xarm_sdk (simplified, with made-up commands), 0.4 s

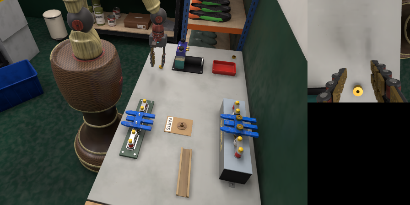R 422 62 891, 0 -2 -100, -100 7 0, 44. Base. Camera 562 -969 1623, -11 69 -72, 99 16 0
arm.set_servo_cartesian([421.7, 62.4, 890.6, -179.9, -0.9, -93.9])
arm.set_gripper_position(285)
base.move(0.0, 0.0, 0.0)

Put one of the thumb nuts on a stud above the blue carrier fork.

arm.set_servo_cartesian([429.9, 134.3, 863.7, -179.9, -0.1, -93.8])
base.move(0.0, 0.1, 0.0)
